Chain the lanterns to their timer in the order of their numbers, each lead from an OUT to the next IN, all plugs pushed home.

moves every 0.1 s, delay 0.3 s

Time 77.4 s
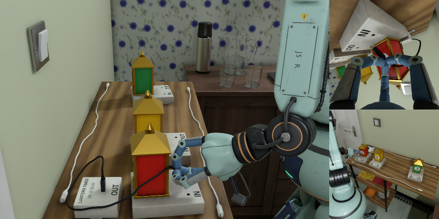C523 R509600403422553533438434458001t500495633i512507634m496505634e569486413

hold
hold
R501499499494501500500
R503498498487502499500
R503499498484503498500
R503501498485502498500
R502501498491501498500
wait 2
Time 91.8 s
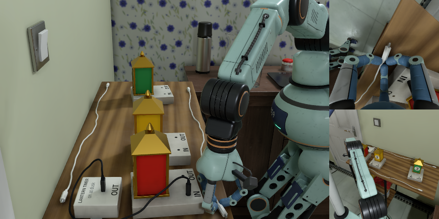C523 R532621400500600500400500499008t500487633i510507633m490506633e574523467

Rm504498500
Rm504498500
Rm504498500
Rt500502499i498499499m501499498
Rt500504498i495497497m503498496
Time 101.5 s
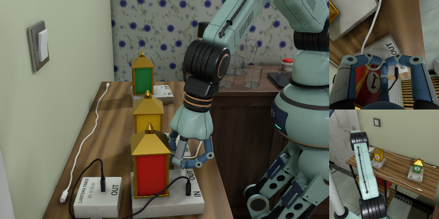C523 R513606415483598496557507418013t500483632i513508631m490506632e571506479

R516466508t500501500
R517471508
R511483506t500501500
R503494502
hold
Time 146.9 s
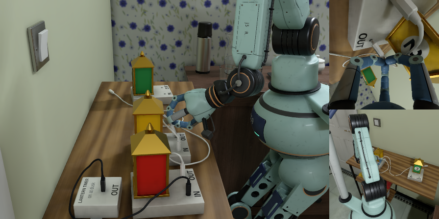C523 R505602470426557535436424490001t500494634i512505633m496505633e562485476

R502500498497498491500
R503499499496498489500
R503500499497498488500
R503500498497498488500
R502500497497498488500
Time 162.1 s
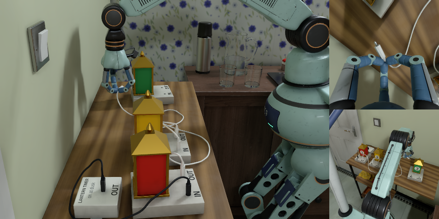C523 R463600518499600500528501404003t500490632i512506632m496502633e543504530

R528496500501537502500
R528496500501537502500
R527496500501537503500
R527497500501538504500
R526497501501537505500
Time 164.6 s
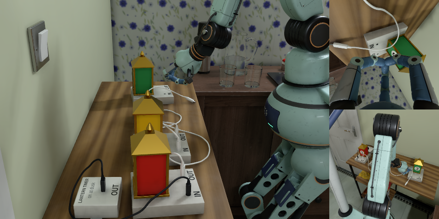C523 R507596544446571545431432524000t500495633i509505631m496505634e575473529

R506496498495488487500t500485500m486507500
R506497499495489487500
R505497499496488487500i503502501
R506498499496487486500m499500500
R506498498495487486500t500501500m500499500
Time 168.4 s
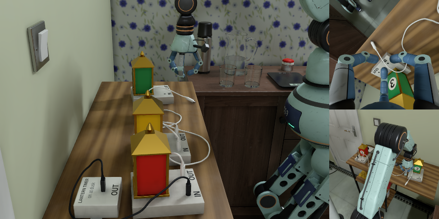C523 R518592540500600500404500472028t500478632i519511633m481511632e587477541

R483500499 B484500500
R485500500 B484500500
R485500501 B485500500
R485500500 B486500500
R486500499 B487501500
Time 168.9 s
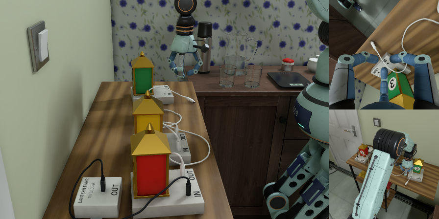C523 R518592540500600500404500472028t500478632i519511633m481511632e590481541

R488501500 B487501500
R488500500 B488500500
R489500500 B489500500
R491500501 B491500500
R491500500 B492500500
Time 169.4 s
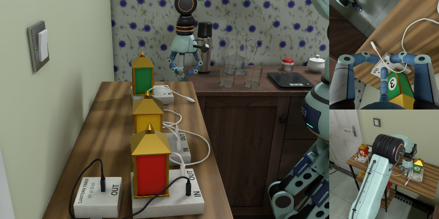C523 R518592540500600499404500472028t500478632i519511633m481511632e593486540

R493501500 B493500500
R495501500 B495500500
R496500500 B496500500
R497500500 B497500500
R498500500
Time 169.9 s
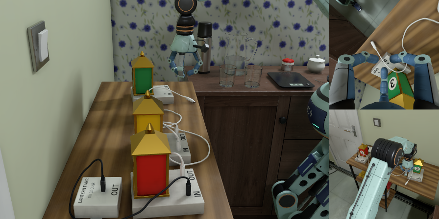C523 R518592540500600499404500472028t500478632i519511633m481511632e595489541

hold
hold
hold
hold
R501501501500500501500
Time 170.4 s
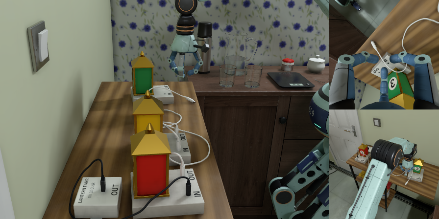C523 R518592540500600499404500472028t500478632i519511633m481511632e595490541

R505509507501499504500
R510519513502498508500
R513527517502498512500
R511531517503498514500
R506529513503498514500
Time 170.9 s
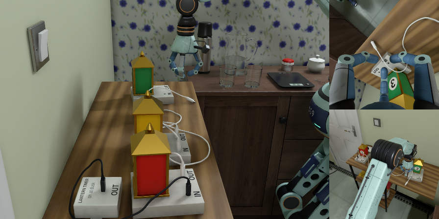C523 R519594541497600500404497471028t500478632i519511633m481511632e596489541

R502524507503498513500
R500514503502498508500
hold
R500500500
hold
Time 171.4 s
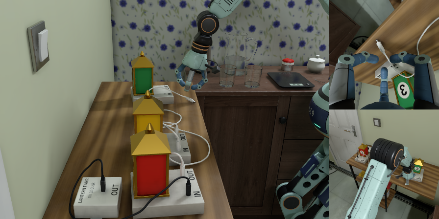C523 R522609549474596505409476467028t500478632i519511633m481511632e599486543

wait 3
R499505500500501501500
R497509500
R496511500500501501500
R496510500
R497511501500501501500
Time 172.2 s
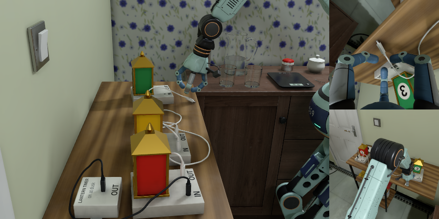C523 R522611549471596505409474467028t500478632i519511633m481511632e598487543

R497510501
R498506500
hold
R500500500
hold
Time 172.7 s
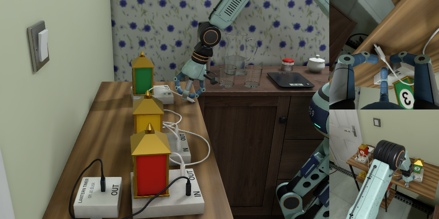C523 R520616549470595506409473468028t500478632i519511633m481511632e595490543

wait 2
Rt500505500i496497500m504498500
hold
Ri495497500m504497500
Rt500503500i495498500m504497500
Rt500503500i495498500m504497500
Rt500503500i495498500m504498500
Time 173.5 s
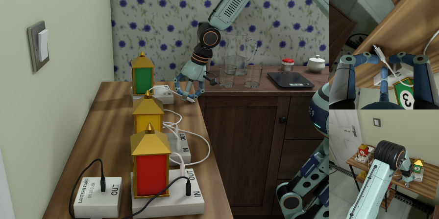C523 R520617549469595506409473468022t500482632i517509633m483510632e594491543

Rt500504500i495497500m504498500
Rt500499500i498498499m504498500
Ri501500499m504498500
Rm504497500
Rm504497500
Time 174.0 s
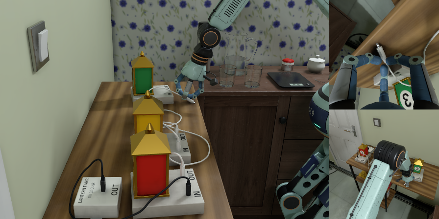C523 R520617549469595506409473468010t500486633i510507633m489506632e594491543

Rm504497500
Rm505498500
Rm505498500
Rt500501500i499500500m501500499
Rt500504499i496498498m503498497
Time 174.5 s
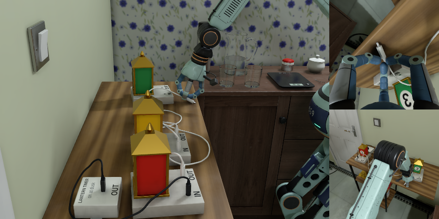C523 R520617549469595506409473468008t500484633i511506632m494503633e594491543

Rt500505498i495497497m504498496
Ri495497497
Ri496498498
Rt500501500m503499498
Ri497499499
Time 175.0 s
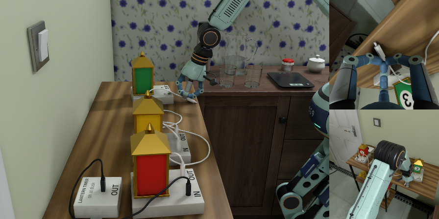C523 R520617549469595506409473468003t500487632i511506632m497501632e594491543

hold
hold
Rt500500499m502500499
Rt500497500i501501499m496504499
Rt500494501i505504500m489508500
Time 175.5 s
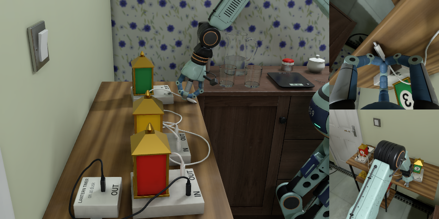C523 R520617549469595506409473468002t500488632i510505632m497501632e594491543

Rt500494501i506504500m487509500
Rm490506501
hold
hold
hold
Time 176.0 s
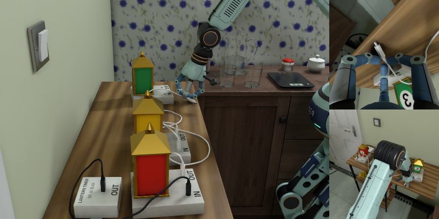C523 R520617549469595506409473468015t500482632i514508632m489507632e594491543

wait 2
R500501500501500501500
R499502500501500503500
R499502500501501503500
hold
R500500500500500501500
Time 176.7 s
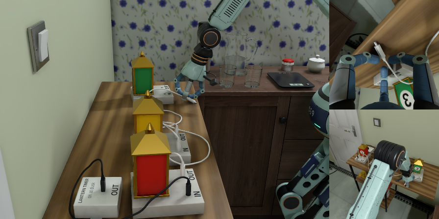C523 R520617550469595506409472468022t500481633i516509632m484510633e594491543

R500500500
hold
hold
hold
hold
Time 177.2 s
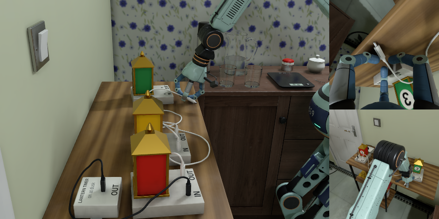C523 R519618550466594507410470468022t500481633i516509632m484510633e595491543

R502501499
R503501498
hold
R501500500
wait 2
Rt500505500i496498500m504497500
hold
Rt500505500i496498500m504497500
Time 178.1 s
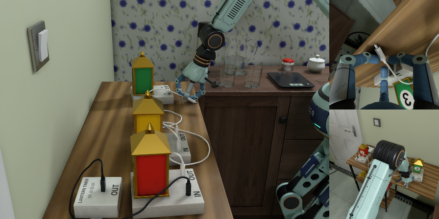C523 R520618549466594507410470468022t500481633i516509632m484510633e595490543

Rt500504500i496498500m505498500
Rt500502500i496497500m505498500
Rt500499500i500499500m505498500
Ri501500500m505497500
Rm505497499
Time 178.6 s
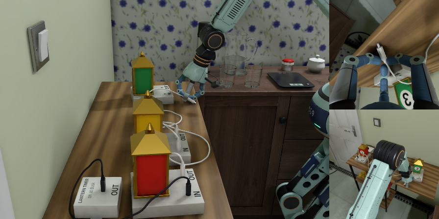C523 R520618549466594507410470468011t500487633i512507633m489506633e595490543

Rm505497499
Rm505497499
Rm505497499
Rt500501500i498500499m501499499
Rt500503498i495498497m503498496
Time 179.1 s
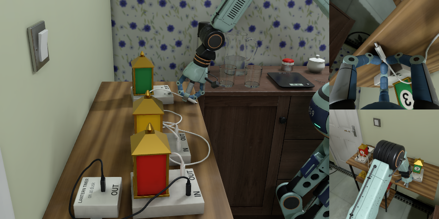C523 R520618549466594507410470468008t500485633i513507633m494503633e595490543

Rt500505497i493497496m505497495
Rt500503498i495498497m504498497
Rt500501500i497500499m503499499
hold
Rm503499498
